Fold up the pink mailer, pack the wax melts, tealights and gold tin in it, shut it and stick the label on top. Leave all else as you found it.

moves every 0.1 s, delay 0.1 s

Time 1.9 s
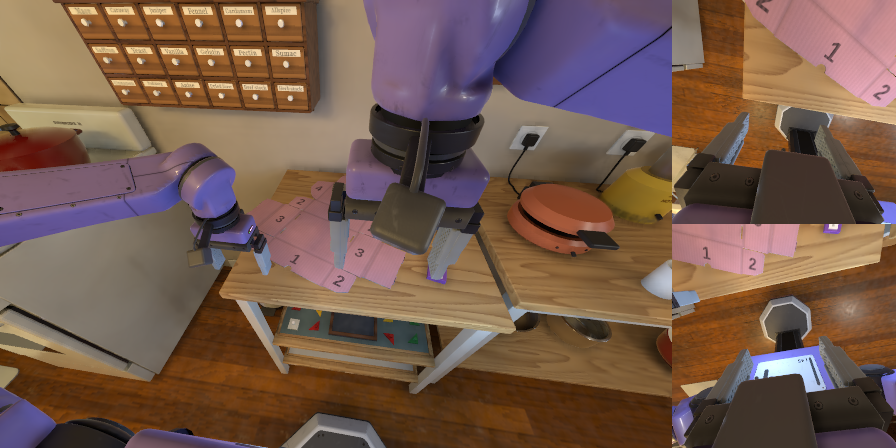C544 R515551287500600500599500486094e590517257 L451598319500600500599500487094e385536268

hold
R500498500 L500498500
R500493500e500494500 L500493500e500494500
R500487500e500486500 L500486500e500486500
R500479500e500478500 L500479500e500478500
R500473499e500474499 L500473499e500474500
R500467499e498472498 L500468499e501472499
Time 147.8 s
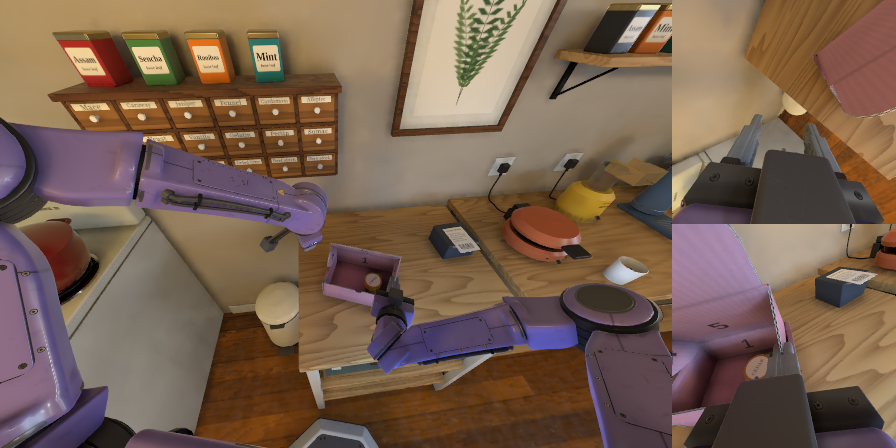C544 R542640338526532591596504471002e603584285 L480609355486589544540546421059e426521288

R501500500 L545478508463530509500e541532536
L556484502470532502500e547531530
L568494493480532495500e543529522
L575504486487530489500e537526516
L579512480494523489500e539524511
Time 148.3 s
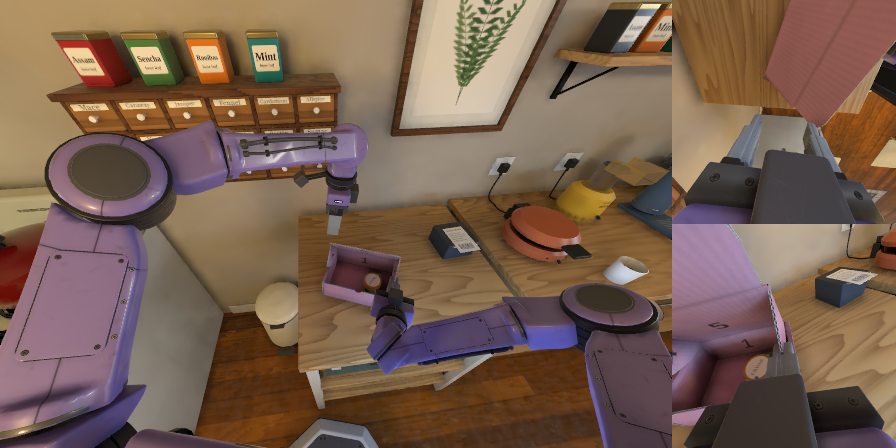C544 R542640338526532591596504471002e602584284 L505602356492600502489502401059e444537303

L578516479497516491500
L556518477499508495500
L528520476
L504523478
L495527482501500499500
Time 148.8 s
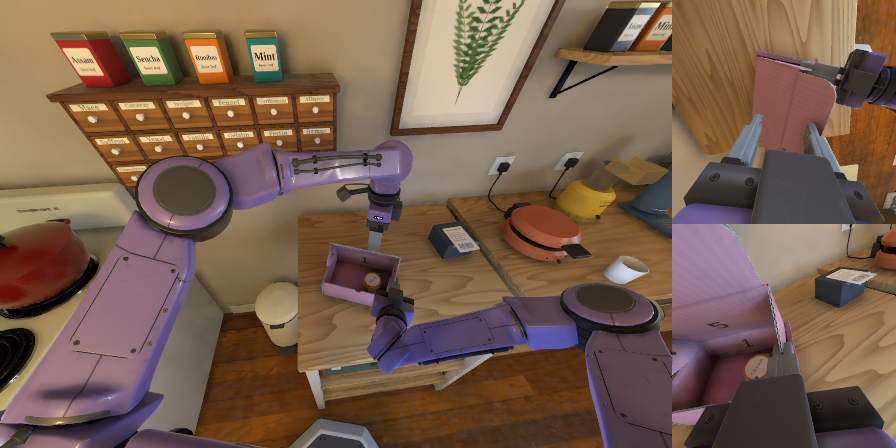C544 R542640338526531591596504471002e602584285 L526609346500600500474500403059e454542304

L496529488
L498530494
L500528500
L501526504
L502522508e504514506
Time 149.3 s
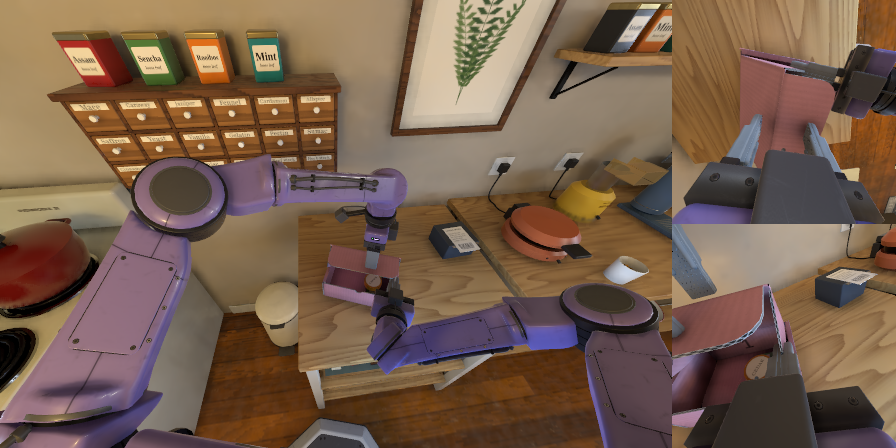C544 R542640338526531591596504471002e602584285 L525620343500600500474500403060e453543306

L502519510501500500497
L502516510
L502513509501500500496
L502510507
L501508506501499500495
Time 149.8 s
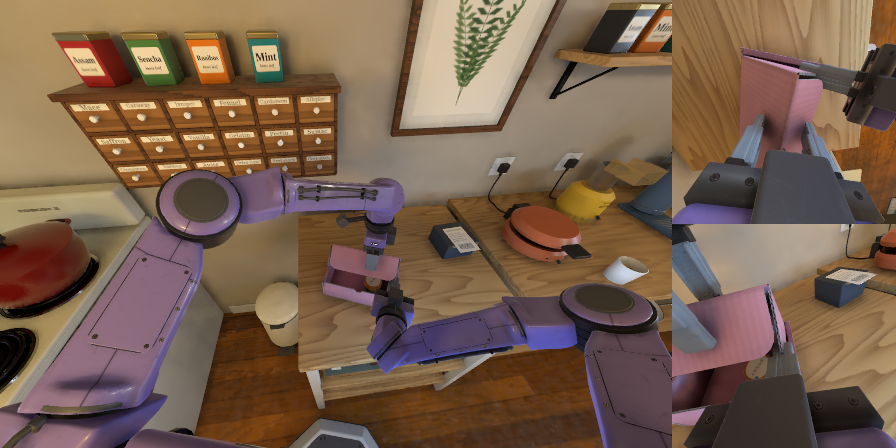C544 R542640338527532591596504471002e602584285 L526627347500600499474499404053e455549308

L501505505
L500504503501500500497
hold
L500503501500500500500
hold
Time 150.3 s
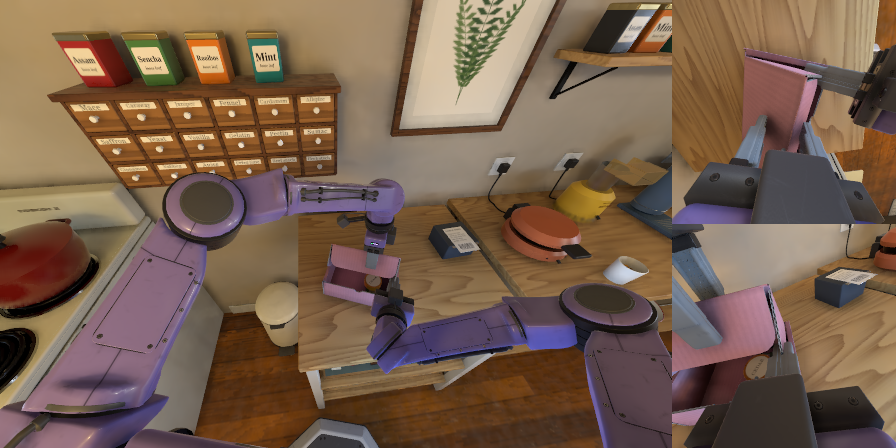C544 R542640338527532591596504471002e602584285 L526627348500600500474500404047e456550308

hold
R499499499500500500515
hold
hold
R500501501
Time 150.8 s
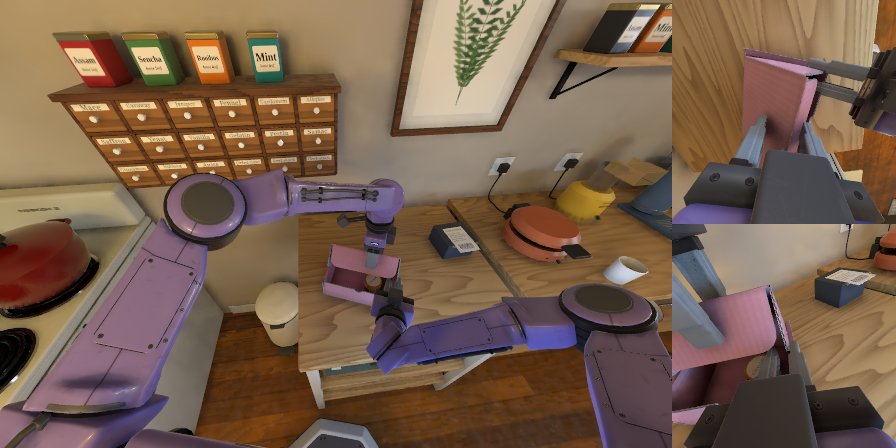C544 R542639338527532591596504471017e602584285 L527628348500600500474500403048e456550308

R501501500 L500503500501499500500
R503495487500501495500 L499509497508499498500
R507488470500501488507e511522488 L497516492518499496500
R514485462496499478500e516521484 L496522488526500494500
R522485467493495469506 L496526486528500493500e497470486
R531490477489492462500 L497528488528500493500e512472481
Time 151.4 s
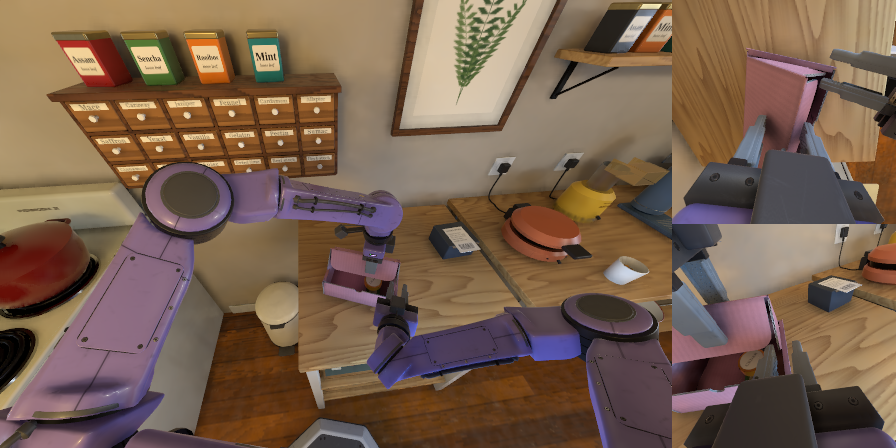C544 R544637330531529591595492470024e605589282 L526631345504598517475517405048e453544306

R537493488487491459500 L498528490526500493500e527475477
R549495501489492461500 L498521491514501496500e522485484
R560494513492491465500 L497512491498501501503
R568496525493491468500 L497505491484501505500
R568496532493491471500 L496504492478501506508
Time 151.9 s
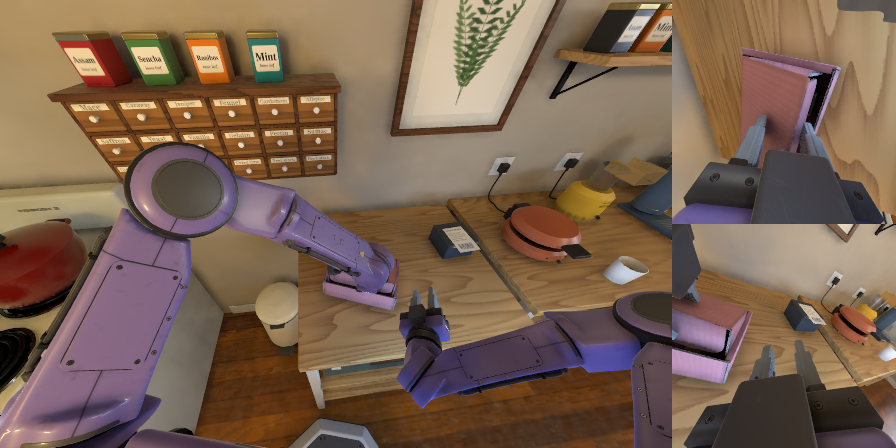C544 R565633327534524591574434489030e615568274 L524641341511590543477544413053e457536301

R567498537492491472500 L497508492479501505500
R566498538492491473500 L497511493482500504505
R564499536492491473500e479454500 L498515494487500504500
R562501533493491474500e460459517 L499515496491500503500
R560508532494491473500e435471539 L499514498494500502500
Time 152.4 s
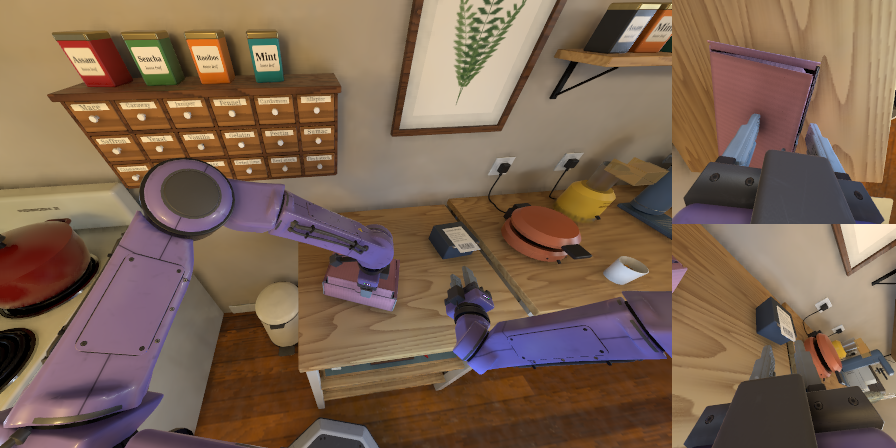C544 R594632342530520593540409507030e610546271 L524644338505598517474518405065e454546306

R558518534495492472500e423497553 L499512499
R550528539496493473500e424528557 L499509500
R536537546497494478500e431551551
R519533541498496485500e446553537 L500503500500500500500
R505522526e467535520 L500502500
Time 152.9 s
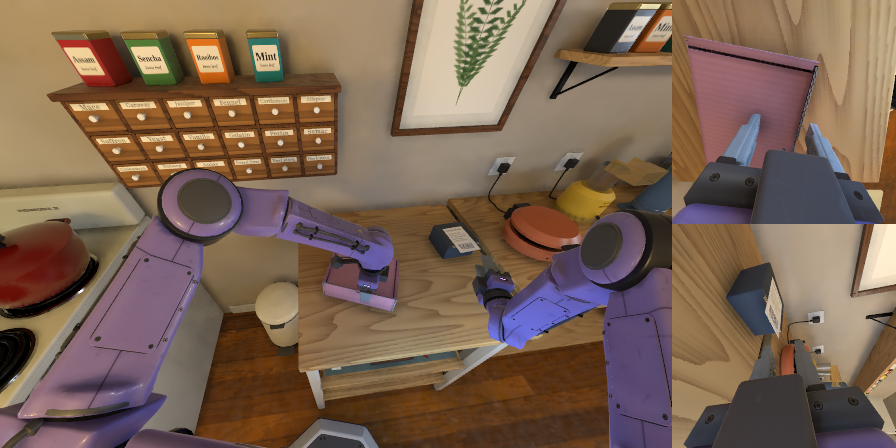C544 R616642358525516596501401516030e580556292 L524648337504599514474514405065e455548307

hold
hold
R500501500
hold
R499501506e494504502 L496490507499500499500
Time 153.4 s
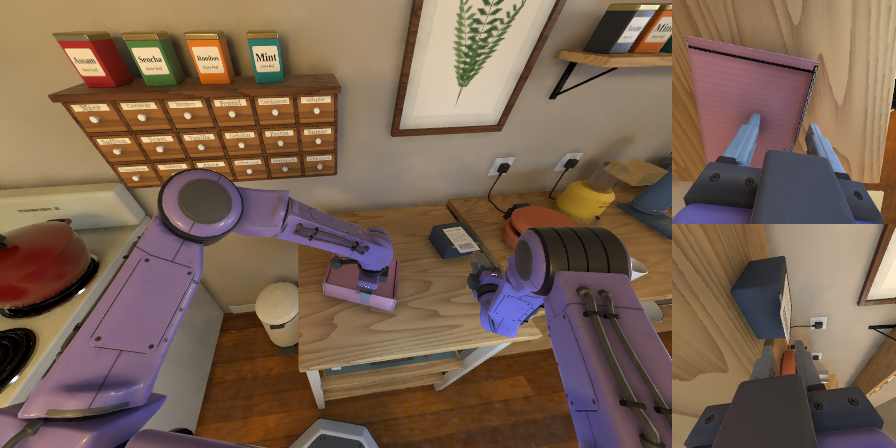C544 R617646363525515596497401516030e577560294 L524648337504599514474515405065e455548307

R497500514e485507504 L488469518499500496500
R495500522e480509505 L477456534498500492468
R493499526e483511505 L465459549497500489500
R493499523 L457472559496501486460
R495500518 L454479565495501485467
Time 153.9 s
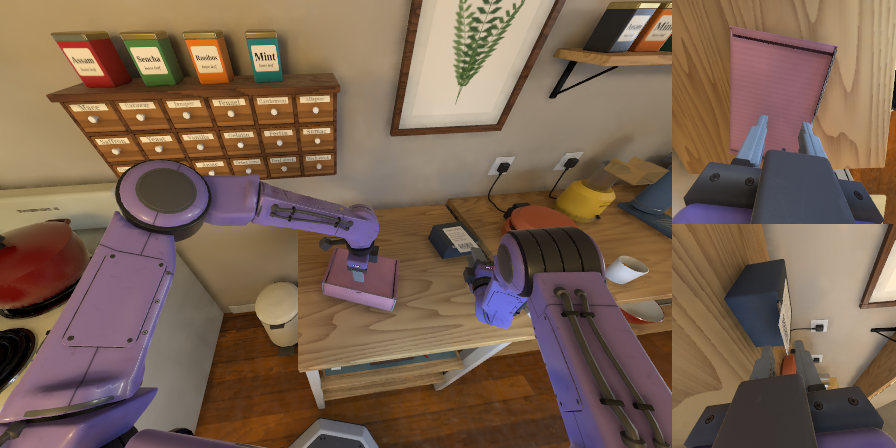C544 R615646370525515596497401516030e570563296 L515635349514598511475514404022e437547309

R498500511500500500470 L462485554496501487500e461526505
L477491531498500493500e478517502
L492497510
R501502499
R501496499
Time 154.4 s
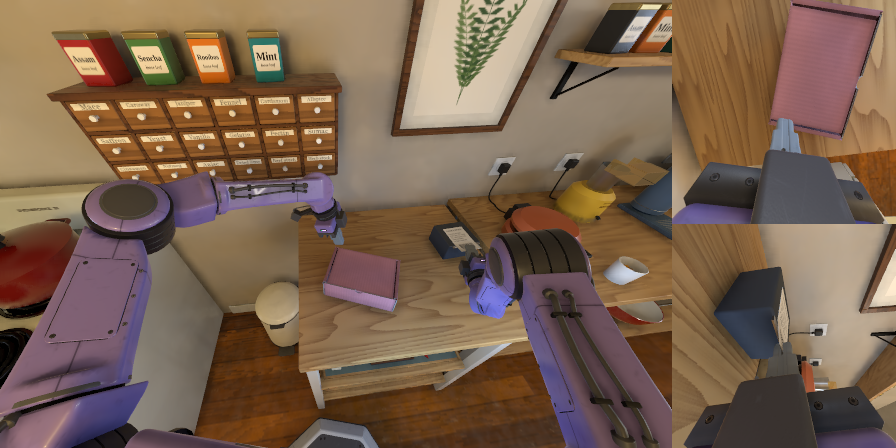C544 R615645374525514596497401515000e570564296 L504630366527596507476514404000e428554310

R501482498
R501467498
R501457497
R501462496 L500498498
hold
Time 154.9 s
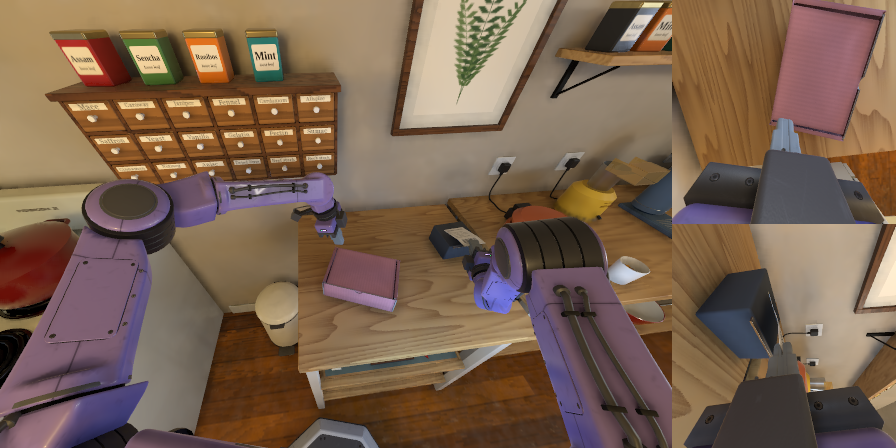C544 R614636373525515596497401516000e568555294 L503630366527596507476514404000e427554309

R500493501
hold
hold
hold
R476499491500503500500
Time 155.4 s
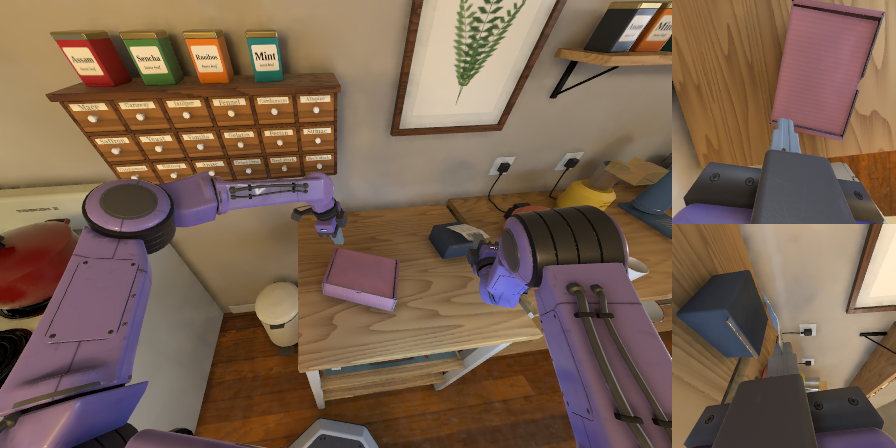C544 R615631373525515596497401516000e567551293 L504630366527596507476514404000e427554309

R453500484500506500500e473485495
R434500479500509500500e473479492 L499500500
R431499479500510500500e485479491
R430499479500510500500e495483492
R431500478500509500500e498489494
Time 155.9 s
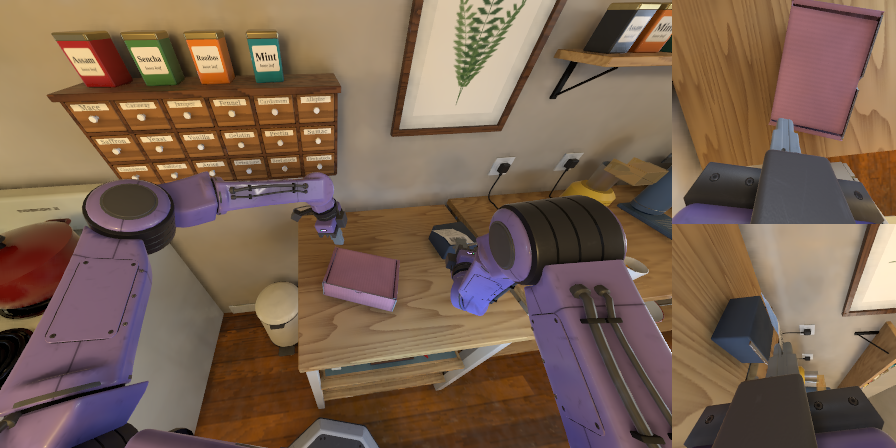C544 R596631367534515593499401516000e559545291 L504630366527596507476514404000e428554310

R432500478500509500500e496496497
R432500478500510500500e497503501
R430499479500510500500e494509504
R430499478500510500500e491514506
R431500478500509500500e488520508
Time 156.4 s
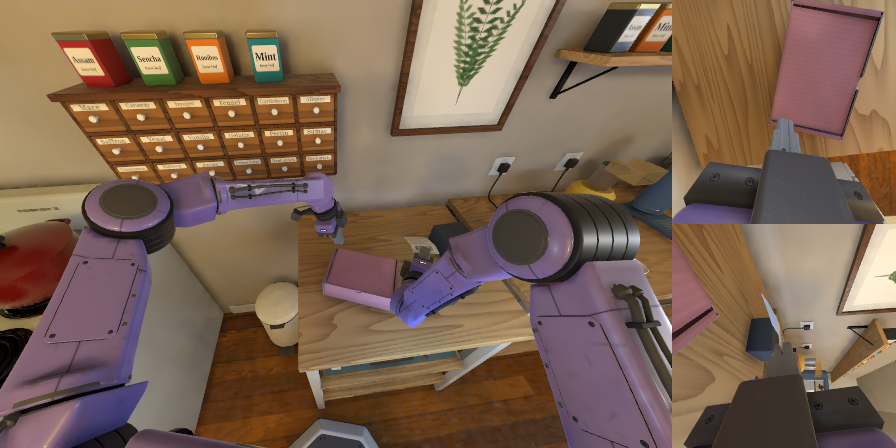C544 R563631357548515586502401516000e557544290 L503630366527596507476514404000e427554310

R432500478500509500500e486527510
R432500478500509500500e486534511
R432500478500509500500e479537509
R435505480500509499500e470539505
R441510483501508499500e466542502
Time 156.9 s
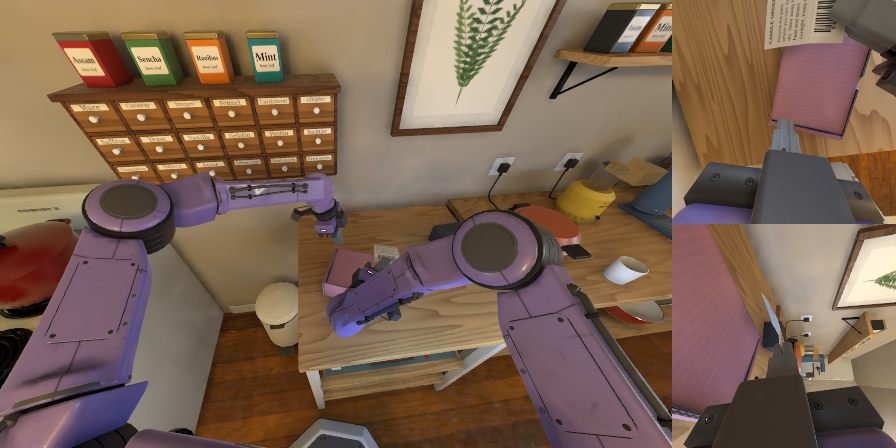C544 R532631347560516578505401516000e548558294 L503630366527596507476514404000e427554310

R460510488501505500500e476530500
Re489516500
R497500499500500500500
hold
R501500500500500500500
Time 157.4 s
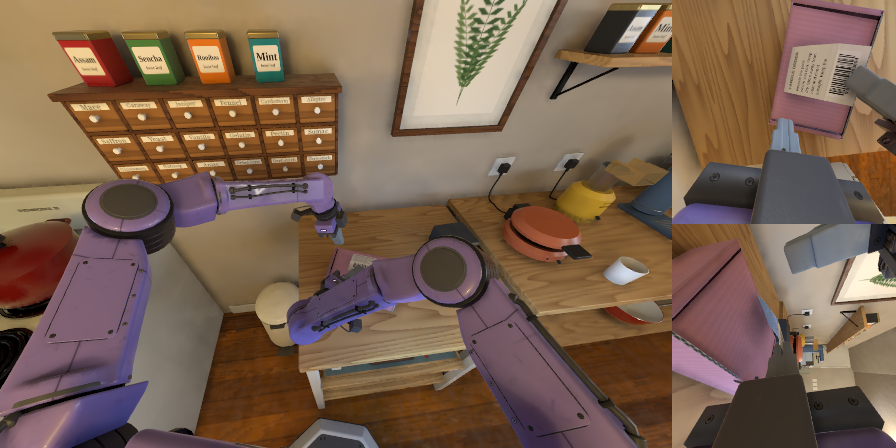C544 R519634343565515574505401516000e542566294 L504630366527596507476514404000e428554310

R500500500
hold
hold
hold
R501500500
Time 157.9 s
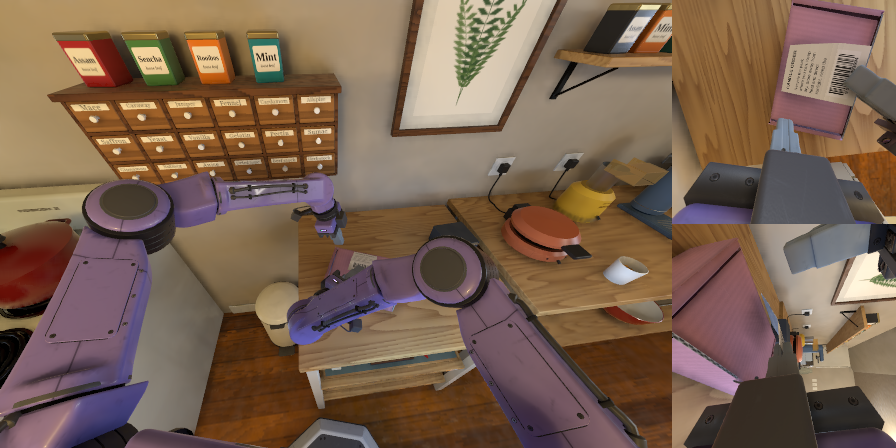C544 R519634343565515574505401516000e542566294 L504630366527596507476514404000e427554310

R502500501
hold
hold
hold
R499505499 L519502497
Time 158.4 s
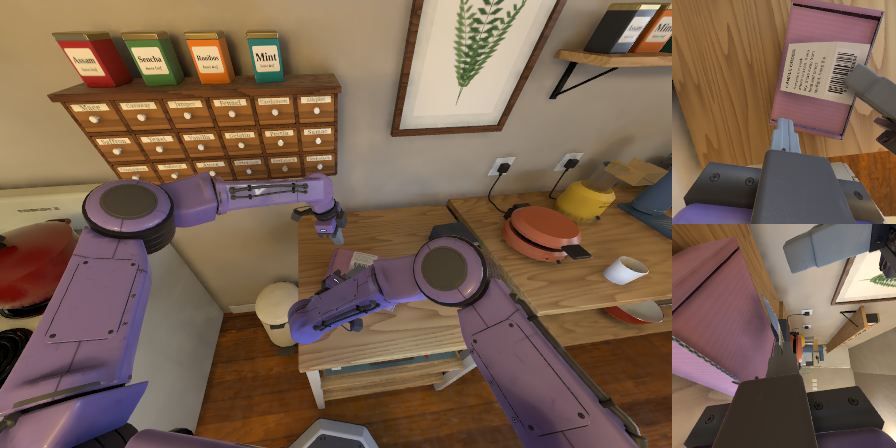C544 R520634344565515574505401516000e543566294 L503630366527596507476514404000e427554310

R497511499 L537505494
R497516498 L552509491500501500500
R499516498e494515500 L553513490
R500514496e498515501 L546524490
R499511496e500513501 L535532491
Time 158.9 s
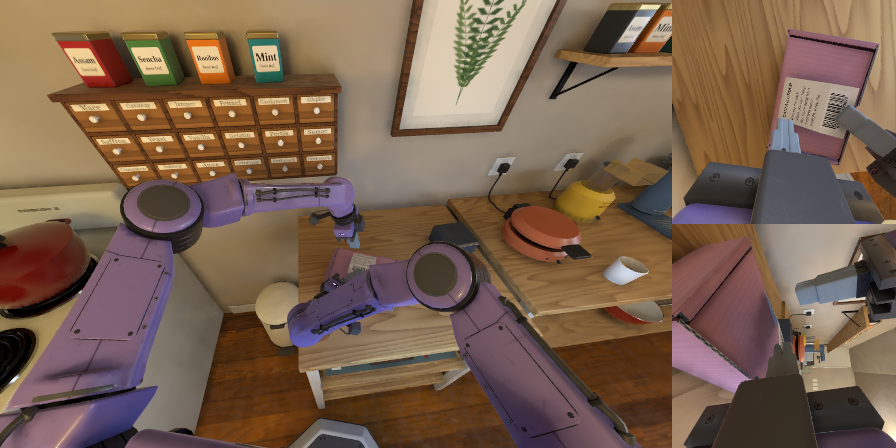C544 R519639343565515574505401515000e540571294 L520633363527596507475514404000e443557312

R499507497500500500500e501509501 L520533494
R499504499e502506501 L509525498
Re500501500 L502515500
R500500500500500500514 L500510500
R500499500 L500505500
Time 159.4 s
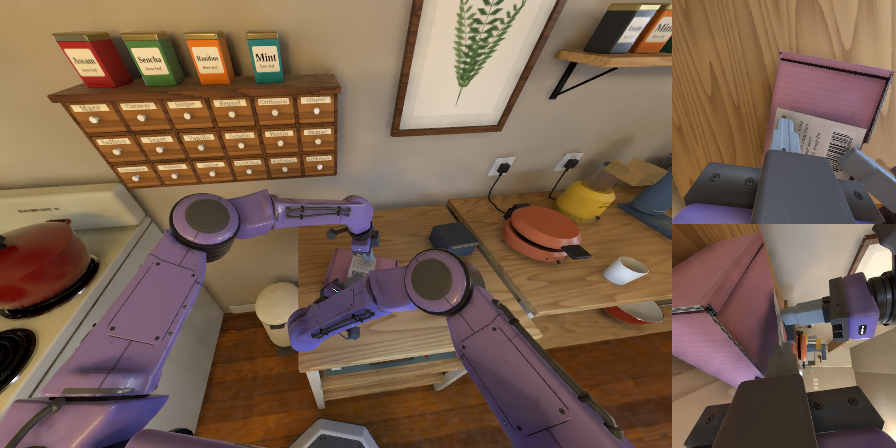C544 R519641342565515574505401515000e541573294 L528645361527596507475514404000e448563312

hold
hold
hold
Re506507502 Le500500500
Re511511504
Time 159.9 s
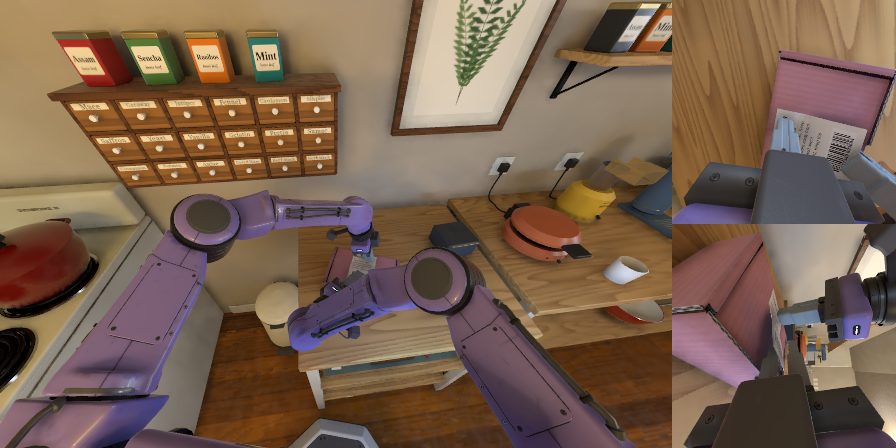C544 R519641342565515574505401515014e541572294 L528645362527596507475514404000e449562313

R499500498e514515504
R496497486e501502501
R494494473499500500500 Le498502500
R502486469497500500500
R516482473495500501500
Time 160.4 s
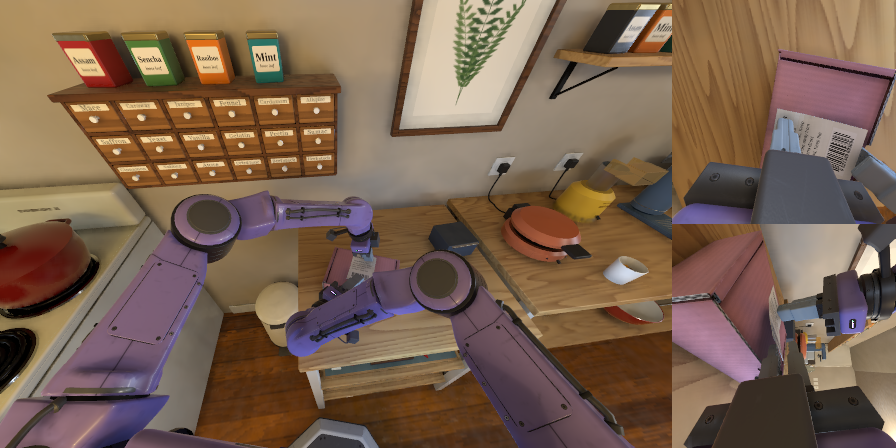C544 R517640336565516574505401516014e542572294 L528645361527596507475514404000e448563313

R533483481494501502500
R544489485495501502504e533472503
R549494488496501501500e533474501
R550495489496501501500e533476499 L499501500
R549495488496501501500e529473496 L499497499
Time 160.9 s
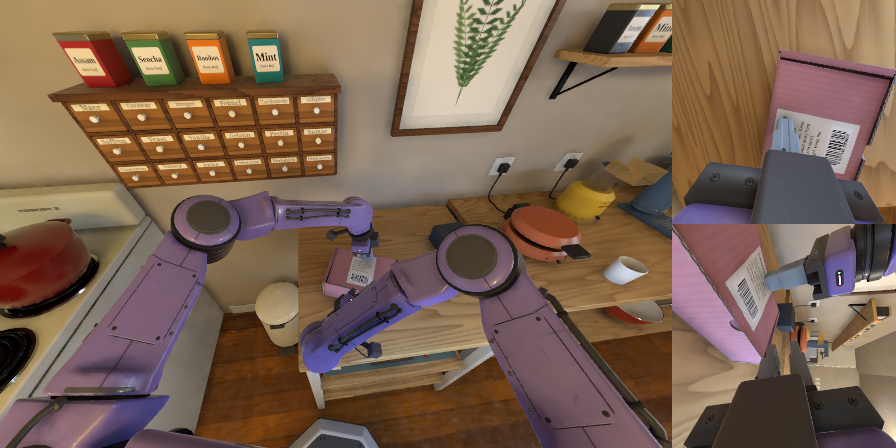C544 R532634328565522573507403523018e554559295 L528645362527596507475514404000e448563313

R550495488496501501505e532475495 L498493495
R549495487496501501500e536479494 L495492482
R549494487496501500503e544485493 L491496470
R549494487496500500500e548489491 L492504471
R546495488497500501500e548491488 L495510483
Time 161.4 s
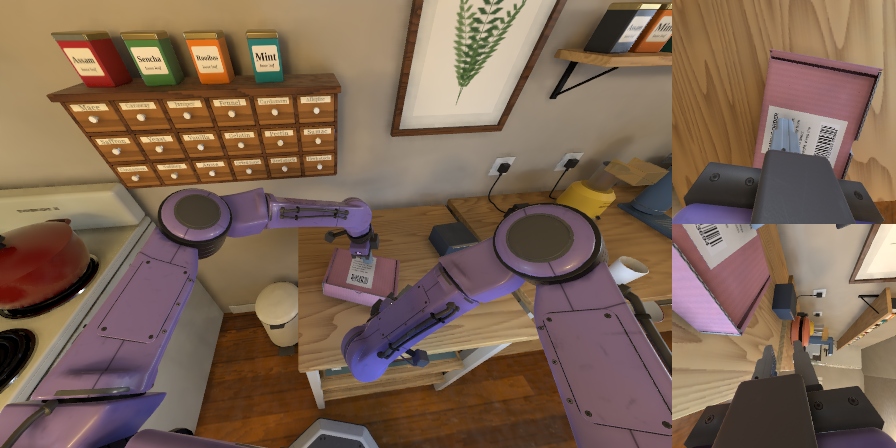C544 R552632323564528571509405529026e567551293 L526643356527596507475514404000e445559312

R532497492498500501500e534494491 L499509495
R516499497499501500504
hold
hold
hold
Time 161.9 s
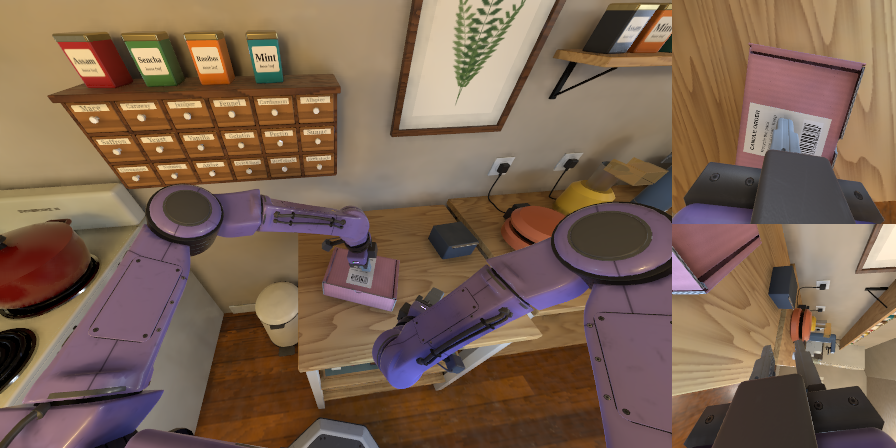C544 R564631320565530570509406532030e580549290 L525646352527596507475514404000e443558312

R500500500 L500501500
L500497499
L499492496
L495492483
L491496471
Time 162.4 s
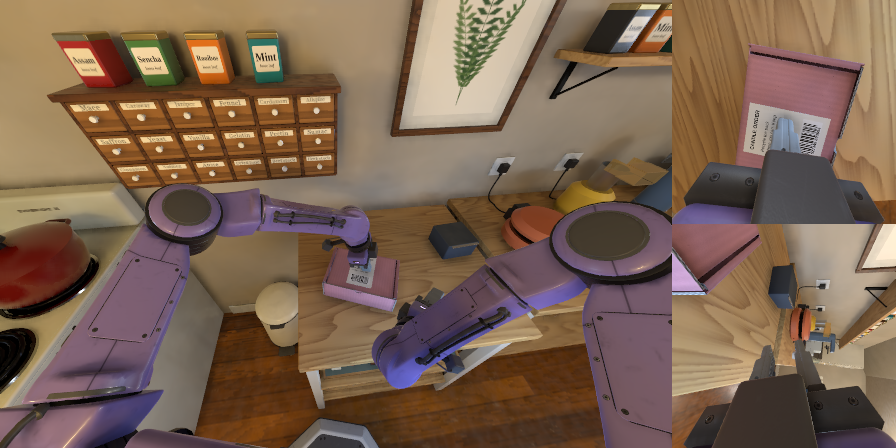C544 R564631320565530570509406532030e580549290 L525645351527596507475514404000e443557311

L492505471e489490497
L495510483e494499499
L498510495
hold
hold
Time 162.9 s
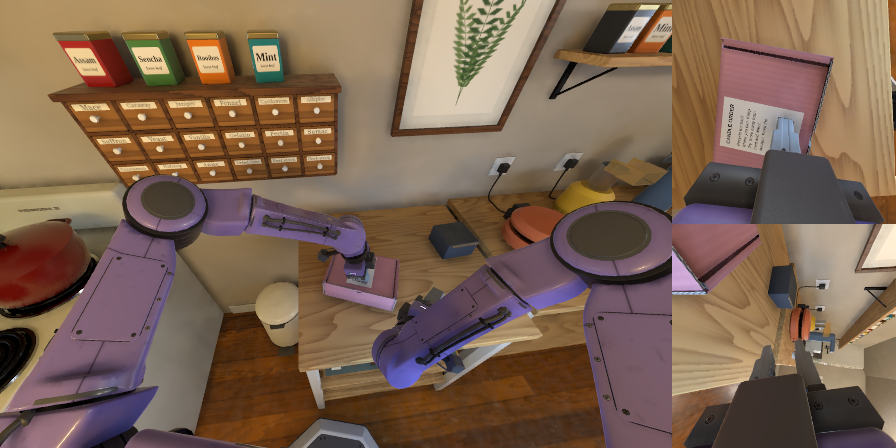C544 R564631320565530570509406532030e580549290 L522646343527596507475514404000e440553311

hold
hold
L500501500
L500493500
L498483501
R500500500 L484468504
